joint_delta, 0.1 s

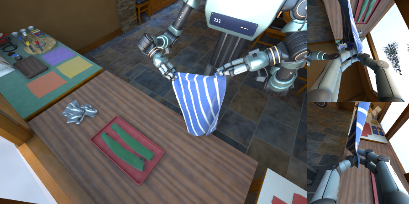R joints 6 19 112 81 -91 12, 448 -106 1190, 9 89 -46, 96 4 26, 0, tips 0 -4 143, 12 6 145, -12 5 145. L joints 18 15 137 63 -102 -129, 448 96 1325, 38 -73 -57, 92 24 30, 0, tips 0 3 143, 12 -2 144, -12 -5 145. Torso joints 931. Base. Camera 979 168 1724, -49 -38 -78, -61 79 0

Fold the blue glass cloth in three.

R486519566449523522500t500515492i500487494m500489495 L473509505473511456500t500486492i500510495m500513494 B500500500
